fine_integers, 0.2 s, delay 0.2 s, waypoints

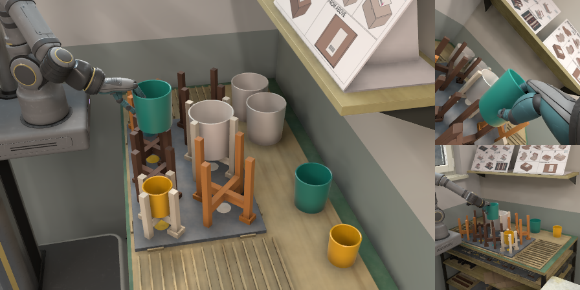R 320 -242 286, 32 2 -95, 95 -1 32, 1, tips 13 32 104, 20 46 105, 5 46 105. Base. Camera 317 -1292 929, 16 79 -59, 98 -20 -1
31993,-24245,28581,20591,20514,3499,118,1298,3232,10435,1976,4622,10479,469,4598,10548,0,0,0

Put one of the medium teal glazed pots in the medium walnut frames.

30576,-25179,26181,20663,20467,3479,0,1397,4626,9937,1859,4102,10304,521,3924,10197,-5,78,-1
